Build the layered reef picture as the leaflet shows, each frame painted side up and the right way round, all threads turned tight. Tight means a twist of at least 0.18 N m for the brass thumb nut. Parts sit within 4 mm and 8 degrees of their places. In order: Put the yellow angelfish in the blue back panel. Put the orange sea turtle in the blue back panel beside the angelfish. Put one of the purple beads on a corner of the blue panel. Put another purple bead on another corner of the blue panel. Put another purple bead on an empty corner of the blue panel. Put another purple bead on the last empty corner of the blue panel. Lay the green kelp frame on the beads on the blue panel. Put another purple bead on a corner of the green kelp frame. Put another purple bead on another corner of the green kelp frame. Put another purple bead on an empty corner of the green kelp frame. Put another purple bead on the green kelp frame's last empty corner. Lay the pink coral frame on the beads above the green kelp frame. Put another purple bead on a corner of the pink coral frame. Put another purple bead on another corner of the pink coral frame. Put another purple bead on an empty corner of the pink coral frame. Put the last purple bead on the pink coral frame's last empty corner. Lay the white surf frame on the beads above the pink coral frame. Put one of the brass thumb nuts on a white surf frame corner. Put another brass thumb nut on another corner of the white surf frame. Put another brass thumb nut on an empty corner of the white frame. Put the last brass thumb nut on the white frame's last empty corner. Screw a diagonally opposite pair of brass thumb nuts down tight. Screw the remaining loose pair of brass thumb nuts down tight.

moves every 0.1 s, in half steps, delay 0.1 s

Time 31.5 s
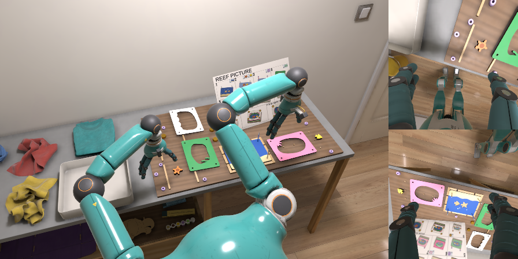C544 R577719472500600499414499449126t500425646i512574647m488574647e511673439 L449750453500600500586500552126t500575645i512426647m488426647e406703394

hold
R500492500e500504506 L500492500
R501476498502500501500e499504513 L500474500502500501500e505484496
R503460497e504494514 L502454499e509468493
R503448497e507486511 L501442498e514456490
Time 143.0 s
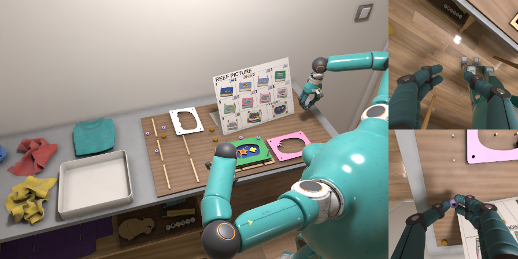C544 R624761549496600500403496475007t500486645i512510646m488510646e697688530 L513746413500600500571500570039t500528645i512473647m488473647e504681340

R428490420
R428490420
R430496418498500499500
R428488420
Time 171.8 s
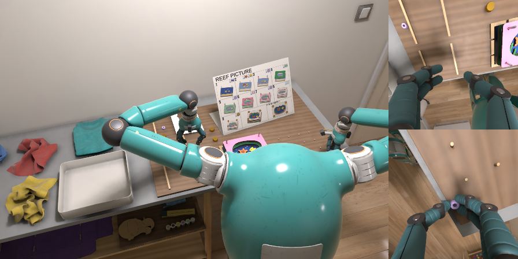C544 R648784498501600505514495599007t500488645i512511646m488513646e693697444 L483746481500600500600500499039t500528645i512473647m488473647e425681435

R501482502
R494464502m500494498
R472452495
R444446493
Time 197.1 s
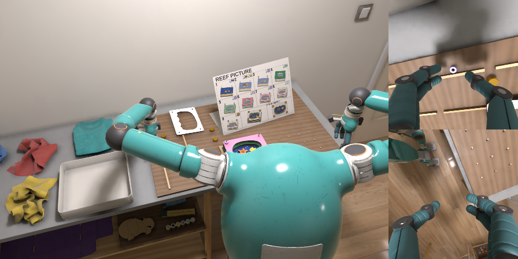C544 R640745476500600500515500599049t500466645i512532646m488532646e695680427 L437778506500600495502505600042t500530645i512471647m488471646e424694441

L500538500t500496500i500505500
L499534502t500496500i500504500m500505500
L500524500t500496500i500504500
L500512500t500496500m500504500
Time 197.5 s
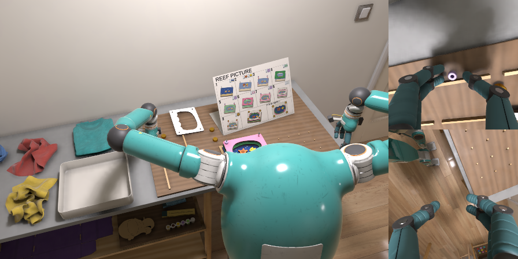C544 R640745476500600500515500599049t500466645i512532646m488532646e695680427 L437785506500600495502505600030t500524645i512477646m488477646e424697442

L500504500t500498500m500502500
Lt500494499i500505499m500504499
Lt500490497i500508498m500507498
Lt500490497i500508498m500507498
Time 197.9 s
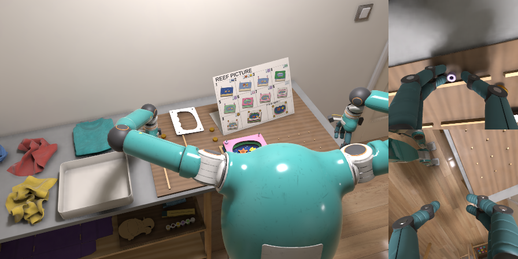C544 R640745476500600500515500599049t500466645i512532646m488532646e695680427 L437785506500600495502505600020t500519644i512482646m488482646e424697442

Lt500500501i500501501m500501501
Lt500501503i500501502m500501502
Lt500505503i500501502m500496502
Li500504500
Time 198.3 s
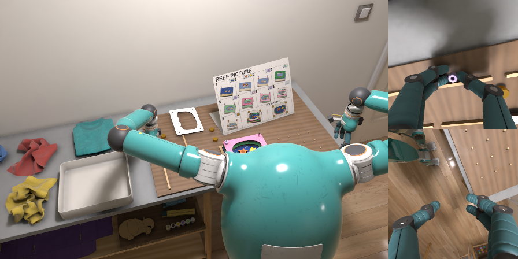C544 R640745476500600500515500599049t500466645i512532646m488532646e695680427 L437785506500600495502505600014t500515645i512485647m488483647e424697442

Lt500505501i500505500m500497500
Li500505500
Li500505500
Li500505500
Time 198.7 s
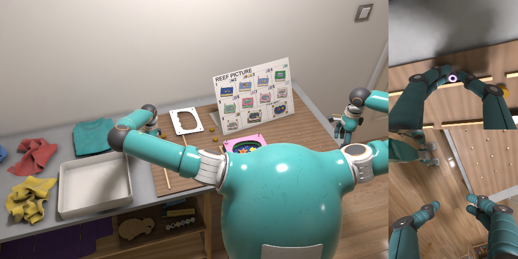C544 R640745476500600500515500599049t500466645i512532646m488532646e695680427 L437785506500600495502505600014t500517645i512490647m488481647e424697442

Li500505500
Lt500499500i500501499m500503499
Lt500495499i500503498m500506498
Lt500491497i500506497m500509497
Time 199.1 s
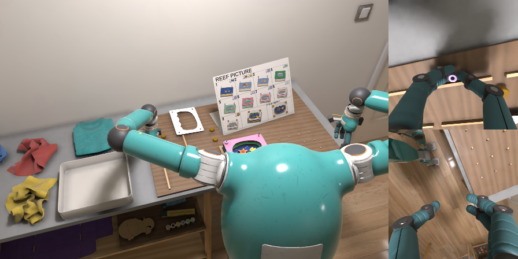C544 R640745476500600500515500599049t500466645i512532646m488532646e695680427 L437785506500600495502505600010t500516644i512494646m488483646e424697442

Lt500491497
Li500505498m500507498
hold
Lm500508498
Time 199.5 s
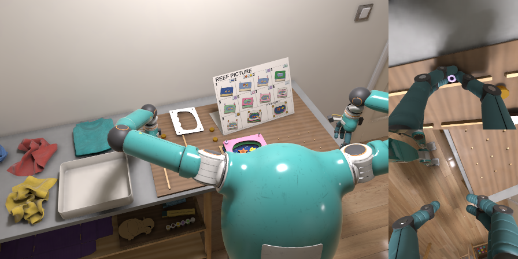C544 R640745476500600500515500599049t500466645i512532646m488532646e695680427 L437786506500600495502505600003t500512643i512500643m488484646e424697442

hold
hold
Lm500509497
hold
Li500501500
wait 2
L502480499
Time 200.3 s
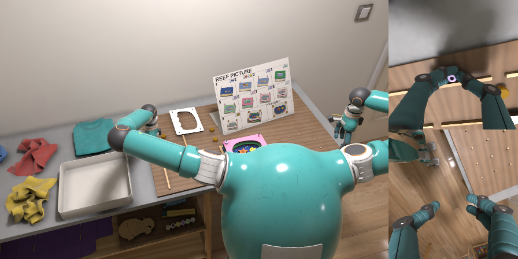C544 R640745476500600500515500599049t500466645i512532646m488532646e695680427 L437786506500600495502505600002t500512643i512500644m488485646e424697442

L508460500
L538448504
L570450506e508480514
L593460508e511490526
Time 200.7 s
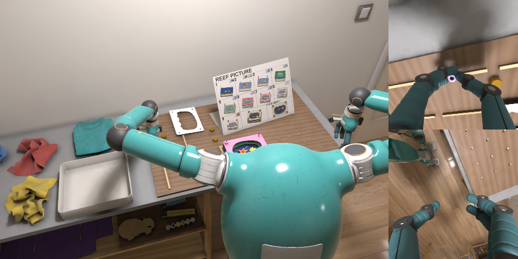C544 R640745476500600500515500599049t500466645i512532646m488532646e695680427 L443777506500600495502505600002t500512644i512501644m488485646e425693442

L606474508
L610482507
L608480510
L612482509
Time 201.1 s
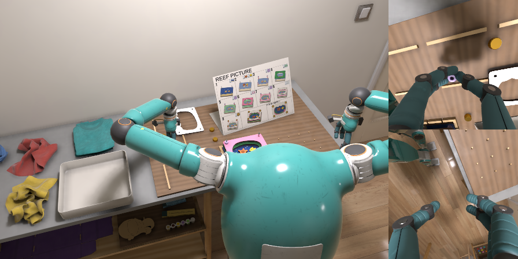C544 R640745476500600500515500599049t500466645i512532646m488532646e695680427 L465771508500600495502505600002t500512644i512501644m488485646e428695451

L610482509
L610482509
L610482507e550508567
L610482507
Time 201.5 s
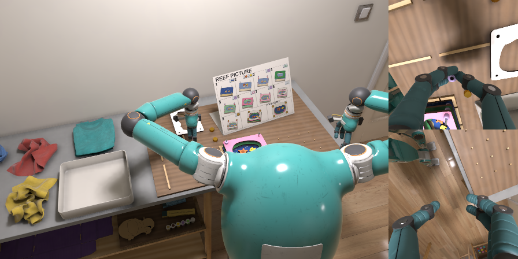C544 R640745476500600500515500599049t500466645i512532646m488532646e695680427 L489767510500600495502505600002t500512644i512501644m488485646e437698465

L610482509
L610484509
L610482509
L610482507
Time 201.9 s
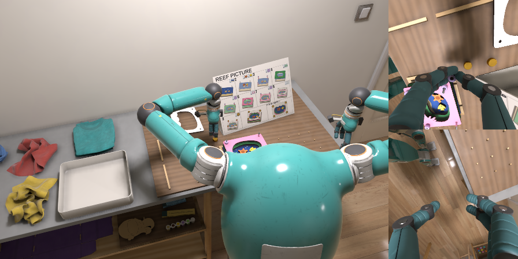C544 R640745476500600500515500599049t500466645i512532646m488532646e695680427 L513764513500600495502505600002t500512644i512501644m488485646e452700479

L612482509
L610482509
L608484508
L608486508e597490536
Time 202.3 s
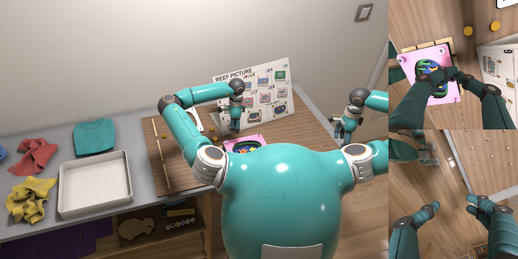C544 R640745476500600500515500599049t500466645i512532646m488532646e695680427 L538760515500600495502505600002t500512644i512501644m488485646e472700490

L608490508
L591506508
L566520505
L534516503
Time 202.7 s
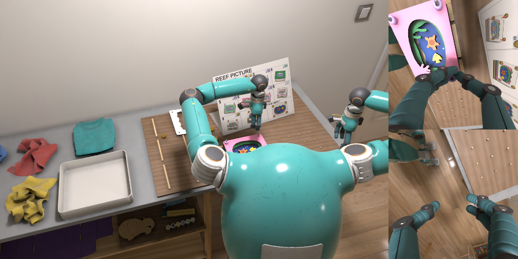C544 R641745476500600500515500599049t500466645i512532646m488532646e695680427 L559760516500600495502505600002t500512644i512501644m488485646e490701495

L511506501
hold
hold
hold
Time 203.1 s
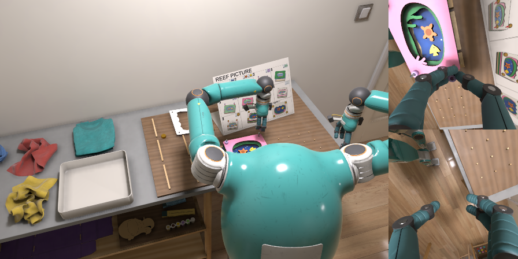C544 R640745476500600500515500599049t500466645i512532646m488532646e695680427 L561761517500600495502505600002t500512644i512501644m488485646e491701495

Lt500495499m500510497
L498504501498500499500
L497512503493500498500
L497520503493500496500t500493497i500502499m500510496
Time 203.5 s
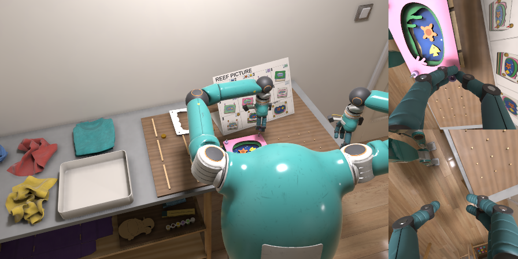C544 R640745476500600500515500599049t500466645i512532646m488532646e695680427 L561762517501600493502507600003t500513644i512501644m488485646e491702495

L499522502495500497500
L499520502498500499500
L500520500
L500524500
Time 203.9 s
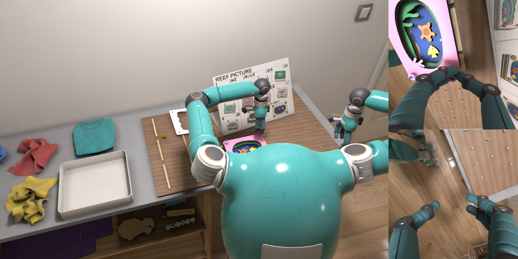C544 R640745476500600500515500599049t500466645i512532646m488532646e695680427 L561767517503599490502510600002t500512644i512501643m488485646e491705495

L500530500
L500530500
L501522502
L501512502
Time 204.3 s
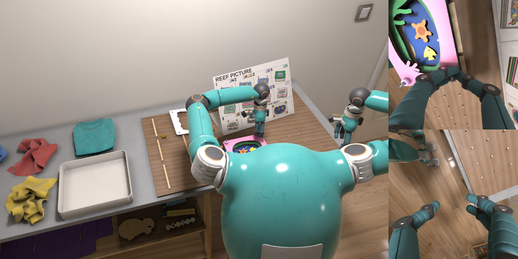C544 R640745476500600500515500599049t500466645i512532646m488532646e695680427 L561773517502599490502510600002t500512644i512501643m488485646e491708495

L500504500
hold
hold
L500502500t500496499i500501500m500508497
Lt500499500m500503499
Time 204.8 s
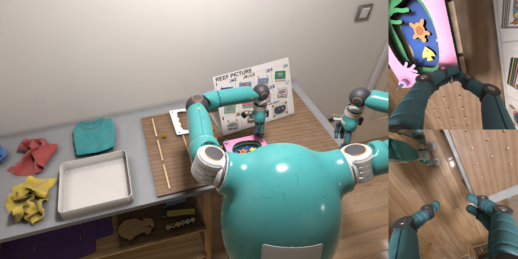C544 R640745476500600500515500599049t500466645i512532646m488532646e695680427 L561773517503600490502510600002t500512644i512501643m488485646e491709495

Lt500501500i500499500m500499500
Lt500502500i500498500m500498500
Lt500504500i500496500m500497500
L500500500t500505500i500495500m500496500
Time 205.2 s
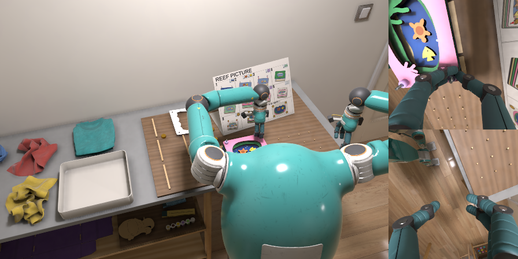C544 R640745476500600500515500599049t500466645i512532646m488532646e695680427 L561773517503600490502509600005t500513644i512500643m488482646e491709495

L500484500t500516501i500479502m500488500
L496464501t500523501i500471503m500481500
L482446501500506500500t500524501i500467503m500478500
L458442499500514500500t500515501i500476501m500486500
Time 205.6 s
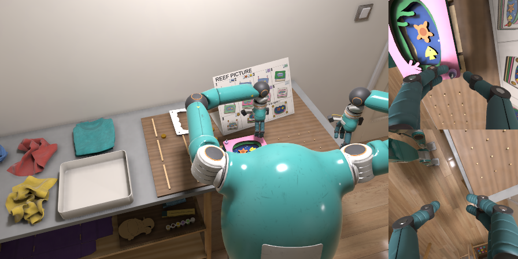C544 R641745476500600500515500599049t500466645i512532646m488532646e695680427 L559767517502600490504509599049t500535645i512473646m488465647e489705495

L429458499502520499500m500494500
L409484500502526499500
L398502499502530499500
L399506501502532499500
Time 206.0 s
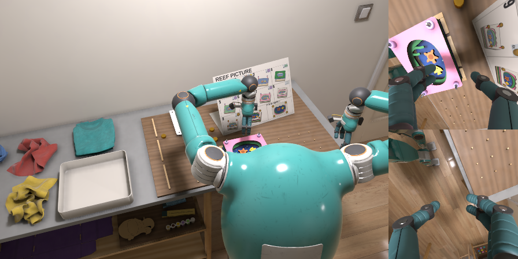C544 R640745476500600500515500599049t500466645i512532646m488532646e695680427 L541761517501600492522508597065t500542646i512460646m488459647e473702491

L397508501502534501500
L397508501502536501500
L399508501501538502500
L397508501501540502500
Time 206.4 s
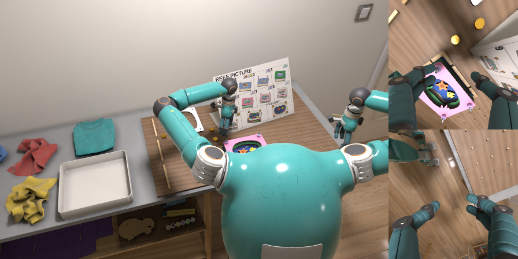C544 R640745476500600500515500599049t500466645i512532646m488532646e695680427 L518763517499600493547506588065t500542646i512460646m488459647e456701482

L399508509502540499500
L402510521502540499500
L406510534501540502500
L411510545501538502500
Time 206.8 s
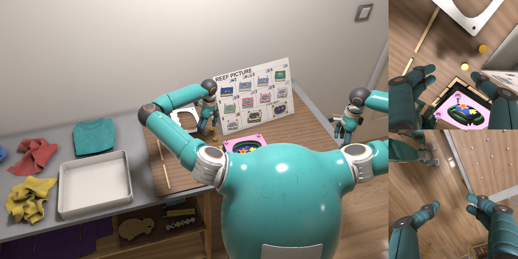C544 R640745476500600500515500599049t500466645i512532646m488532646e695680427 L497765521497600495571506570065t500542646i512460646m488459647e445701473

L416510556501538502500
L422510565502538501500
L428510571502536501500
L429510575501534504500
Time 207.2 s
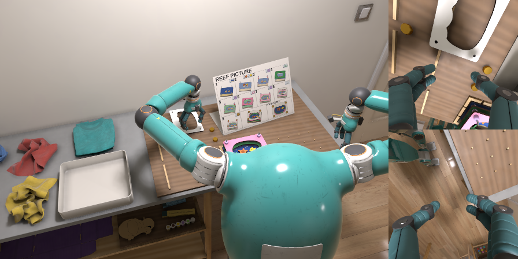C544 R640745476500600500515500599049t500466645i512532646m488532646e695680427 L479767535496600496588506548065t500542646i512460646m488459647e444702473

L431514575501532504500
L435518572501530502500
L449528557502522501500
L466534541502516501500
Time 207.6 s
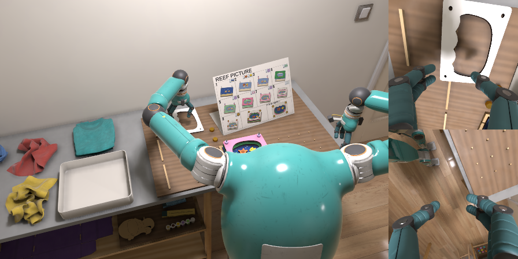C544 R640745476500600500515500599049t500466645i512532646m488532646e695680427 L465771549494600497596507529065t500542646i512460646m488459647e451705479

L481526522
hold
hold
hold
